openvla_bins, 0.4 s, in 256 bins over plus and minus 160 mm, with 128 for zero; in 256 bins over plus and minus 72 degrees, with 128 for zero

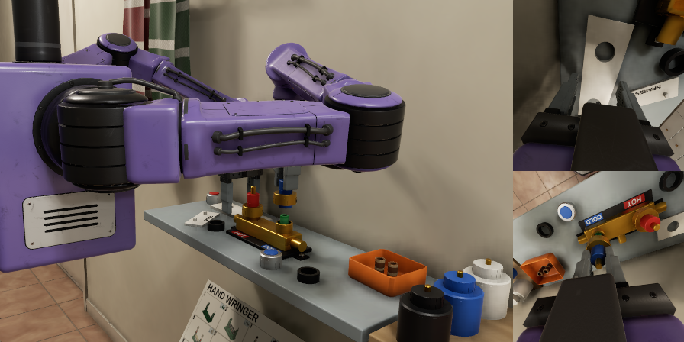R 57 20 931, -3 98 20, -44 -19 88, 24. L -40 82 1171, -3 98 20, -79 10 -61, 64. Base. Camera 347, 3 -98 -21

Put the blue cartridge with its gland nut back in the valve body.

127 145 132 128 128 128 40 128 132 129 128 128 128 175 128 128 128
